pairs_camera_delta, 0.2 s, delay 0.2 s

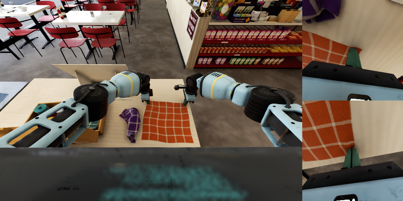R 235 20 764, -1 63 78, 1 -78 63, 2. L -21 11 770, 15 60 78, 0 -79 61, 0. Base. Head 0 52. Camera 624, 0 -62 -78

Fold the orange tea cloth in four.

R: position x=+1 y=+1 z=+1 rotation rx=-0.1 ry=+0.1 rz=+0.0 grip=+1 | L: position x=-1 y=+7 z=-3 rotation rx=+0.0 ry=-0.1 rz=+0.0 grip=+1 | head pan=-0.1 tilt=+0.0
